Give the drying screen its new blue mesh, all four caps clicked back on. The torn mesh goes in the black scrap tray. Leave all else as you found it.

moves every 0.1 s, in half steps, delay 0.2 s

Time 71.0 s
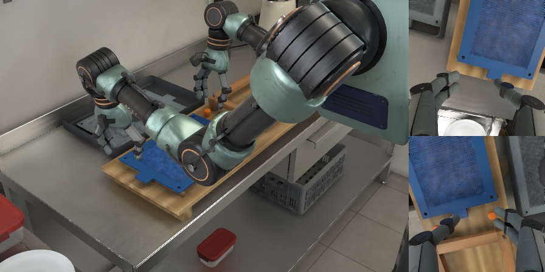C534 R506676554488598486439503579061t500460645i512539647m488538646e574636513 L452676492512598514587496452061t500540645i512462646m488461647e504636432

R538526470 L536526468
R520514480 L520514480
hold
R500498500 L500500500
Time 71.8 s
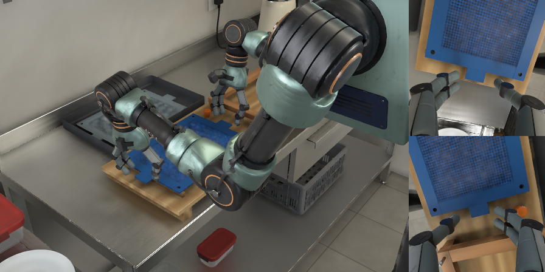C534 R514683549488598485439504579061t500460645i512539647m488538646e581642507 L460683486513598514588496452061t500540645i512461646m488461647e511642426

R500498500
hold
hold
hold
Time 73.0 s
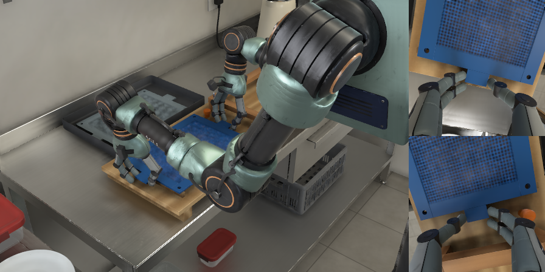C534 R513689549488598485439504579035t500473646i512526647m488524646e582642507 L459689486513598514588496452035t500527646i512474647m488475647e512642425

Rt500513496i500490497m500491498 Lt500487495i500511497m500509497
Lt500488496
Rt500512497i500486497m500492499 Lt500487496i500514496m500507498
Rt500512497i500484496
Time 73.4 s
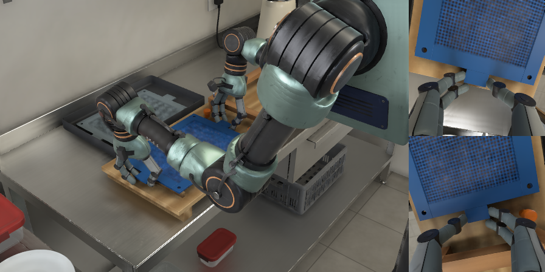C534 R513689549488598485439504579030t500477644i512528646m488520645e582642507 L459689486513598514588496452030t500524644i512473646m488481644e512642425

R502494498i500483496m500496499 L502494498i500515497
R502480498502500502500t500512497i500482496m500497500 L502480498502500502500i500516496m500502500
R506462498502500504500t500512496 L504462496
R518448488 L516448488504500502500
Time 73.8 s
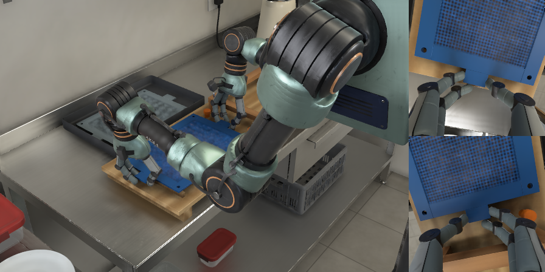C534 R513688549487598486439503579027t500478645i512528647m488514644e582642507 L459688486512598515588497452027t500522644i512472647m488485643e512642425

R530442480500500502500t500513496i500480495m500498499 L528440478i500518495m500501500
R534444474500500502500 L534444472502500500500
R532452476 L530452476
R522474484498500500500 L520474484
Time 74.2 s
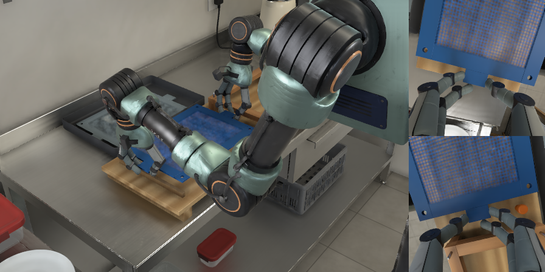C534 R518677546485598486439502579026t500478645i512528647m488513643e585644504 L464677482511598517588499452026t500523644i512472647m488486643e516644423

hold
R502498500
hold
B501499500
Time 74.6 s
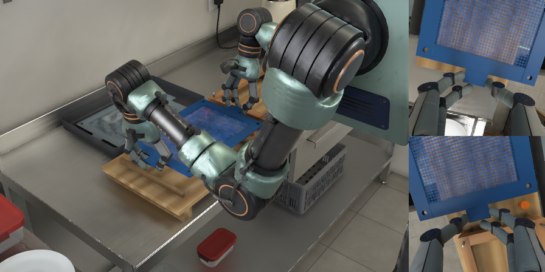C534 R520674544485598486439502579025t500478645i512528647m488512643e586644503 L466674481511598517588498452026t500523644i512472647m488487643e517644423

B500494500
B499485500
B498473500
B498462500
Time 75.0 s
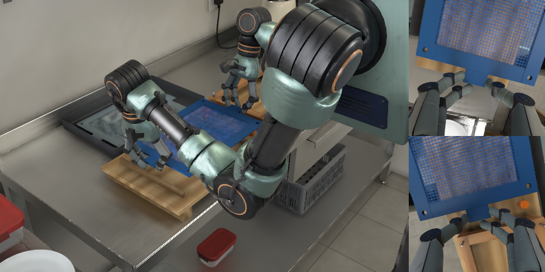C534 R521673545485598486439502579025t500478645i512528647m488512643e587644505 L467674482512598517588498452026t500523644i512472647m488487643e519644425

L510494508 B497453500
B496444500
B496438500
B496434501
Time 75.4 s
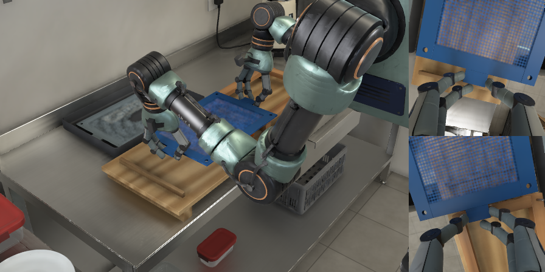C534 R535674559485598486439502579025t500478645i512528647m488512643e601644519 L481674496512598517588498452026t500523644i512472647m488487643e532644438

B496431501
B495430500
B495430500
B496433500
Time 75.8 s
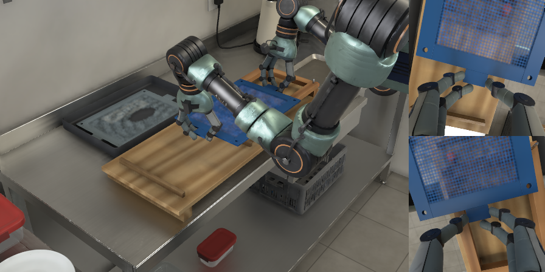C534 R554673579485598486439502579025t500478645i512528647m488512643e620644539 L500674516512598517588498452026t500523644i512472647m488487643e551644458

B496438500
B496442500
B497451501
B498459501
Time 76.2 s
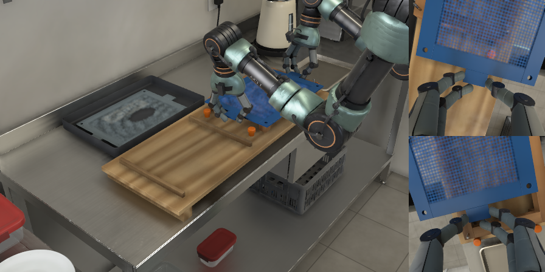C534 R573674599485598485439502579025t500478645i512528647m488512643e638644558 L519673536511598517588498452026t500523644i512472647m488487643e569644477

B498471500
B498481500
hold
R498496494
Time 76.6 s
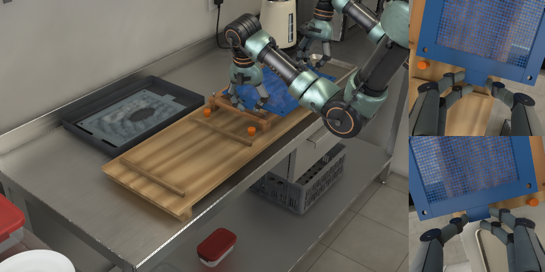C534 R583674608485598485439502579025t500478645i512528647m488512643e647644567 L528673545511598517588498452026t500523644i512472647m488487643e579644487

hold
hold
hold
hold
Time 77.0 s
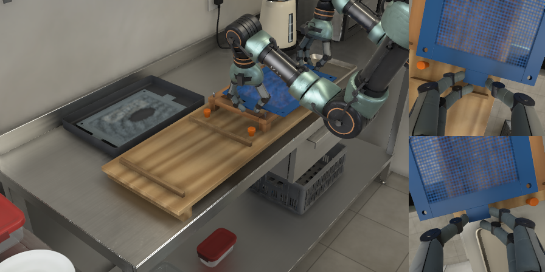C534 R581673607485598486439502579025t500478645i512528647m488512643e647644567 L527674544512598517588498452026t500523644i512472647m488487643e579644487

hold
Rt500512496i500479493
hold
hold
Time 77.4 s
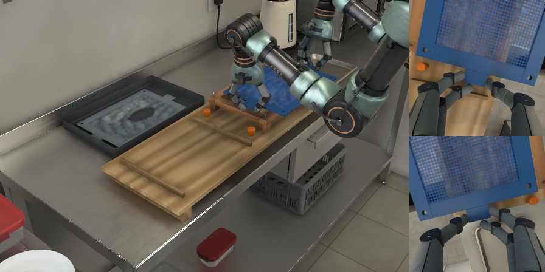C534 R582674608485598485439502579025t500478645i512528647m488512643e648644568 L528673545511598517588498452026t500523644i512472647m488487643e579644487

hold
R486502514 L486502514
R470508530 L470508530
R456512542 L456512540t500489497i500519494m500501500
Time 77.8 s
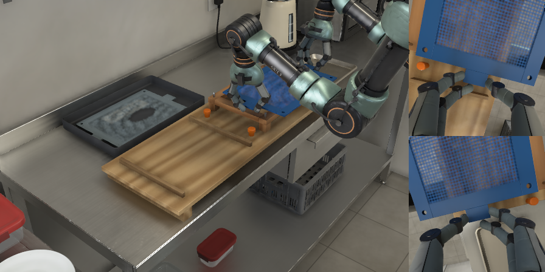C534 R581674608485598485439502579026t500478645i512528647m488512643e647644568 L527674545511598517588498452026t500523644i512472647m488487643e578644487

R454514540 L454514540
R464510530 L464512530
R480506516502500502500 L480508516502500502500
R496508504 L494508504
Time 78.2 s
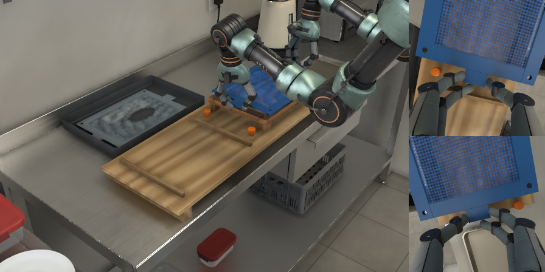C534 R572677617485598485439503579026t500478645i512528647m488512643e640639576 L518677554512598517588497452026t500523645i512473646m488487643e570639493

R502514498 L502512498
R504520498 L504520498
R502522500 L502524498
R500516500 L500516498
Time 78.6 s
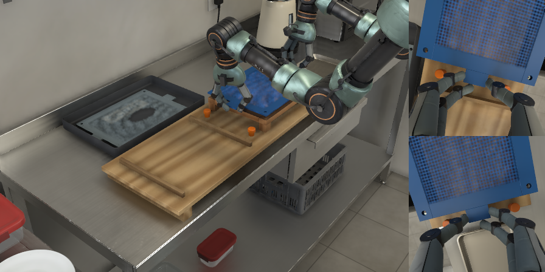C534 R571680617485598486439502579026t500478645i512528647m488512643e640639576 L517680554511598517588499452026t500523645i512473646m488488643e570639493

hold
R502498498
hold
Rt500509497i500485496 Lt500491498i500514497
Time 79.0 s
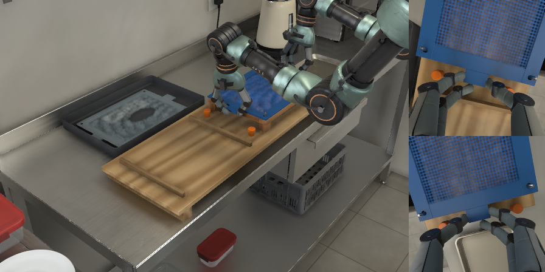C534 R571682618485598486439502579026t500478645i512528647m488512643e641639576 L517682554511598517588499452026t500523645i512473646m488488643e570639492

Rt500503499i500495499 Lt500497499i500505499
R502496498t500499500i500501500m500501500 L502496498t500501500i500499500m500499500
Rt500498500i500502500m500502500 Lt500502500i500498500m500498500
Rt500497500i500503500m500504500 Lt500503500i500497500m500496500
Rt500496500i500503500m500505501 Lt500504500i500496500m500495501
Rt500493500i500505499m500513502 Lt500506500i500495500m500487502
R502492498i500501499m500513502 L502492500i500498500m500487503
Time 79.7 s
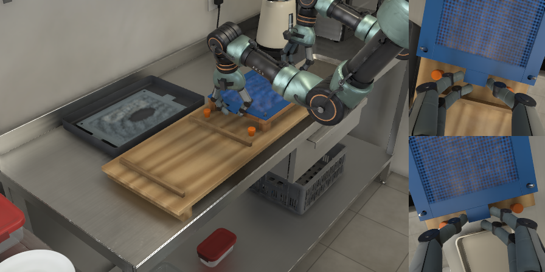C534 R571682618485598486439502579033t500474645i512531647m488515643e641640576 L517682554511598517588499452033t500527645i512469647m488484643e570639492

R502486498i500499499m500512502 L502486500i500502500m500489502
R500474498m500507502 L500472500m500493501
R498466502i500498500 L498466500i500502500
R484472516506494496500 L482474512494506504500
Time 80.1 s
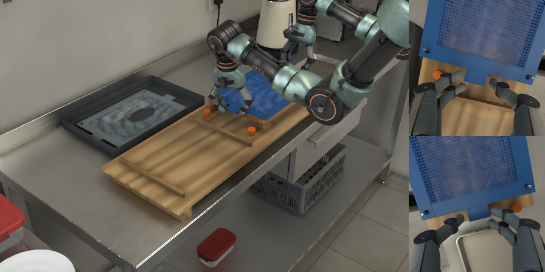C534 R571680617485598486439502579045t500468645i512532646m488529646e640639576 L517680554511598517588499452044t500531645i512468647m488472646e570639493

R466488532510486490500m500501500 L462488526488514508500
R448498545514480486500 L442496539484522512500
R439500553518478484500 L432500545482524514500
R446498547516480486500 L440498541484520514500
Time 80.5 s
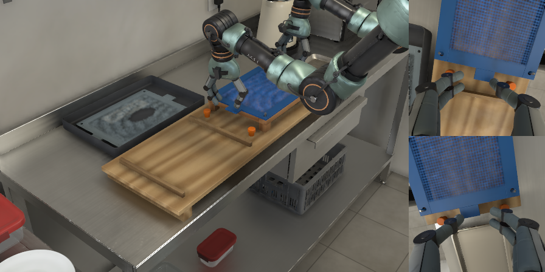C534 R565676624491599491432501574046t500468645i512531646m488530647e631633580 L510676559507599510583499445045t500531645i512469647m488470646e563632501

R460496536514482490500 L456496530488516512500
R482494518508490494500 L478496514494510508500
hold
R502496498
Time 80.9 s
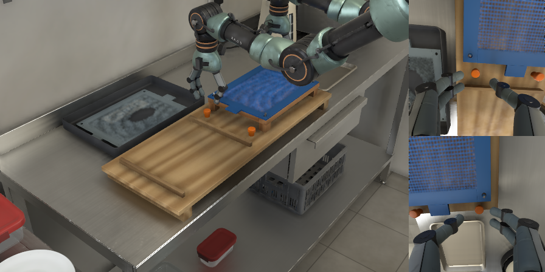C534 R556677632501600499424501565046t500468645i512531646m488531646e621622585 L499677566501600500576499435045t500531645i512469647m488470646e556621510

hold
hold
hold
hold
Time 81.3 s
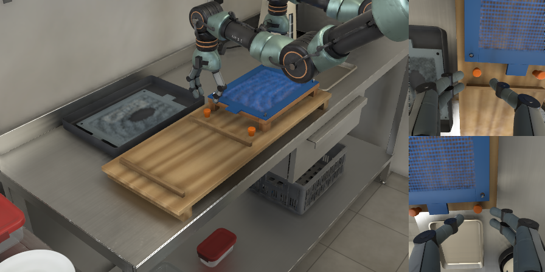C534 R556676632500600500424501565046t500468645i512531646m488531646e621622586 L499677566500600500576500435045t500531645i512469647m488470646e556621510

hold
hold
hold
L502498496
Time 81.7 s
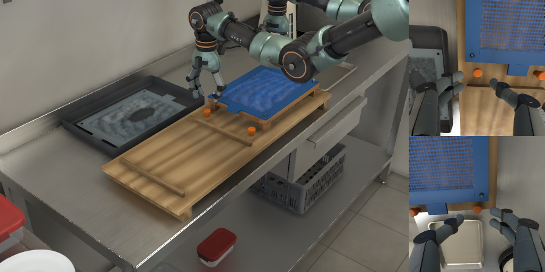C534 R556676632500600500424500565046t500468645i512531646m488531646e621622586 L499677566500600500576500435045t500531645i512469647m488470646e556622509

hold
hold
R506520498t500504500i500495500m500495500 L504520496t500496501i500505500m500504501
R508542498 L506542494
R508552498t500504500 L506552494t500496501i500505500
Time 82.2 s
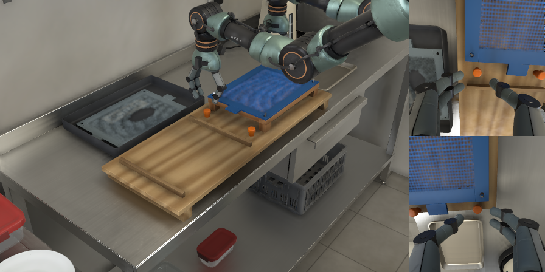C534 R556678632500600500424500565045t500469645i512530646m488530646e621622585 L499678566500600500576500435044t500531645i512469647m488470646e556622509

R504546500t500504500i500496500m500495500 L502546496t500495500i500505500m500505500
R502530500t500504500i500496500m500495500 L502530498t500494500i500505500m500506500
R502514498t500504500i500496500 L502514498t500494500i500505500m500506500
Rt500504500i500496500m500495500 Lt500494500i500505500m500506500
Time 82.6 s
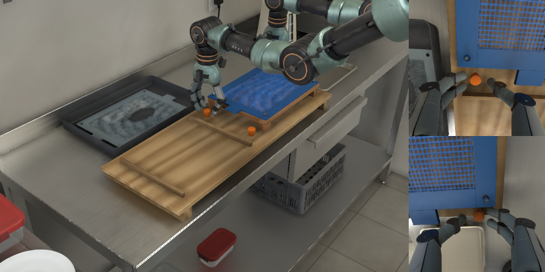C534 R556688632501600499424501565033t500474645i512525646m488524646e621622586 L500688565500600500576500435032t500525646i512476647m488476647e556622509

Rt500504500i500496500m500495500 Lt500494500i500505500m500506500
Rt500504500i500496500 Lt500494500i500505500m500506500
Rt500504500i500496500m500495500 Lt500494500i500505500m500506500
Rt500504500i500496500m500495500 Lt500494500i500505500m500506500
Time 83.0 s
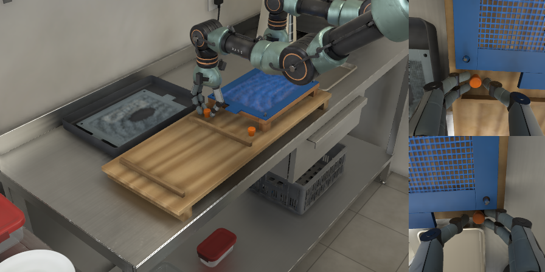C534 R557688632500600500424501565024t500479645i512520646m488518646e621622586 L500688565500600500576500435018t500517646i512482647m488483647e556622509

Rt500504500i500496500 Lt500499500i500506500m500506500
Rt500504500i500496500m500495500 Lt500495497i500504498m500504498
R502492498t500504500i500496500m500495500 L502494498t500489495i500507497m500507497
R502470498t500499500i500496500m500499500 L502470498t500484493i500509496m500509496
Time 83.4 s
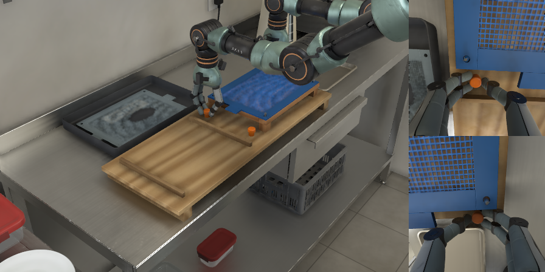C534 R556688632500600500424501565015t500483645i512516646m488514647e621622586 L500688565500600500576500435014t500516646i512485647m488486648e556622509

R502444498t500503499i500498499m500498499 L502444500t500486494m500509496
R496428494t500508497i500496498m500495497 L508428508t500486494i500510496m500510496
R486426490t500512495i500494497m500492496 L512426518
R474452484t500509497i500495498m500494498 L518450534
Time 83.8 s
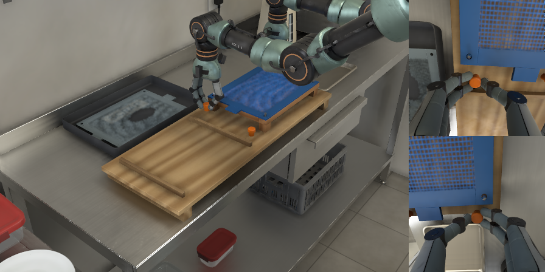C534 R556679632500600500424500565013t500483645i512515646m488513646e621622585 L500679566500600500576500435011t500514645i512485647m488486647e557622509

R468482480i500494498m500494498 L518482542
R476496486 L514498532
R492498494
hold
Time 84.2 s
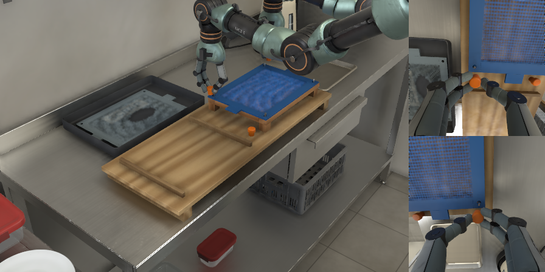C534 R550673629500600500424501565012t500485645i512515646m488512646e617618585 L503673573500600500576500435011t500514645i512485647m488486647e557617514

L504496496
hold
hold
hold
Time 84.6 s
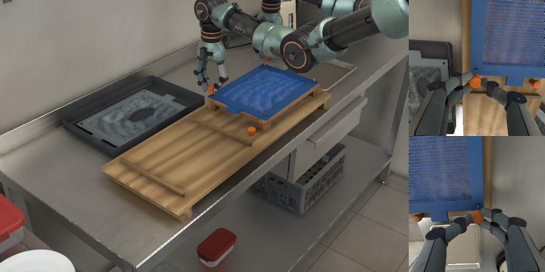C534 R550673629500600500424500565012t500485645i512515646m488512646e617618584 L503673573500600500576500435011t500514645i512485647m488486647e557618514

R502500498
hold
hold
hold
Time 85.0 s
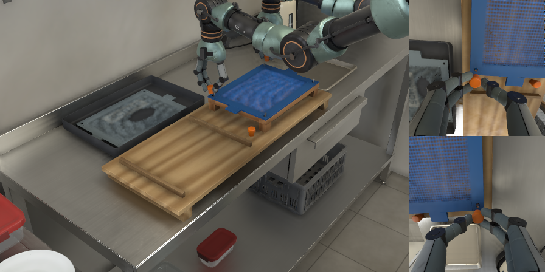C534 R550674629500600499424501565012t500485645i512515646m488512646e617618584 L503673574500600500576500435011t500514645i512485647m488486647e557617515

R496496490t500513494i500490496m500489496 L512498506t500480491i500516494m500516493
R488498484t500519491i500485494m500485494 L518500514t500473485i500522490m500522489
R490504486t500519491 L516504512t500472484m500523489
R498512494 L506512502i500523489
R502520498 L502524496t500473485
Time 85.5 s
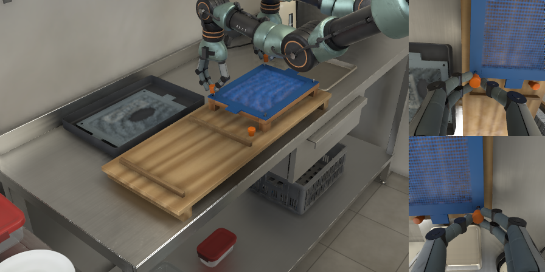C534 R548673627500600500424501565010t500486645i512514646m488512646e615617584 L505674575500600500576500435010t500513645i512485646m488487646e558617516

R502520498i500485494 L502530496
R502512498 L502532498
R504510498t500520490i500484493m500484493 L502540496
R502514500t500522488i500482492m500482492 L502540496
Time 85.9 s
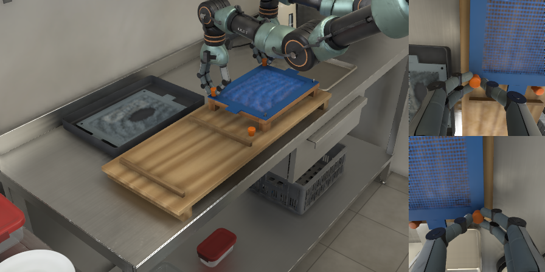C534 R548677627500600500424500565010t500486645i512514646m488512646e615617584 L505677576500600500576501435009t500513645i512485646m488488646e558616516

R498518502t500525487i500480491m500480491 L502536496
R498530502t500525486i500479490m500479490 L502524496
R498540500 L502512496
R500540500t500526486i500480491 L502504496
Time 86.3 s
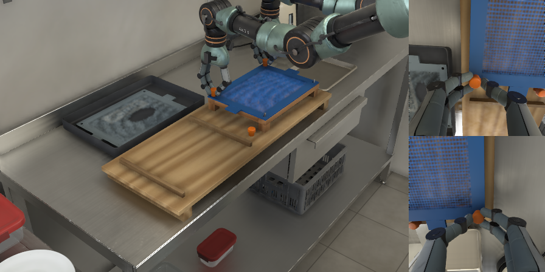C534 R549677626499600500424499565009t500486644i512514646m488511646e615616585 L505677576498600501576502435009t500513645i512485646m488488646e557616516

R502536500 L502498496
R504524500 L500496498
R504510500 L498492502
R502502498 L496488502
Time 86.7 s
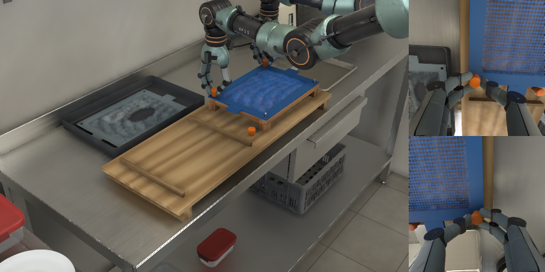C534 R548678627499600500424499565009t500485644i512512644m488510644e615616585 L506677575500600501576501435009t500512645i512485646m488488646e558617516

R502498498 L498486500
R504496498
hold
hold
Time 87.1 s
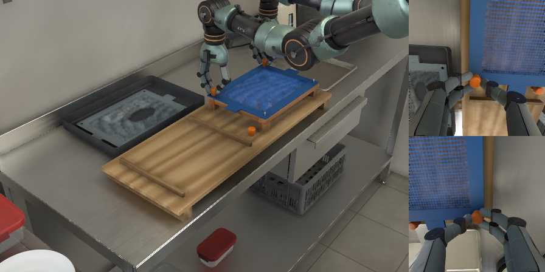C534 R548677627500600499424501565009t500485644i512513645m488510645e615617584 L505676576500600500576500435009t500513645i512485646m488488646e558617516

Rt500521490i500484494m500484493
Rt500518492i500486495m500486494
R504494498t500520491i500484494m500485493 L502502498
R504492498t500523489i500482493m500482492 L502508498
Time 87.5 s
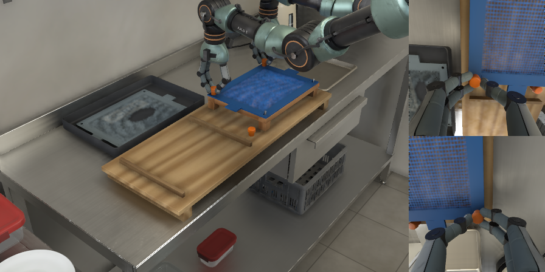C534 R548677627500600500424500565010t500485644i512513645m488511646e616617584 L505676576500600500576500435009t500513645i512485646m488488646e559617516

R504490498t500522489i500483493m500483492 L502506496
R504490498t500519491i500486494m500486494
Rt500522489i500483493m500484493
Rt500524487i500481491m500482491
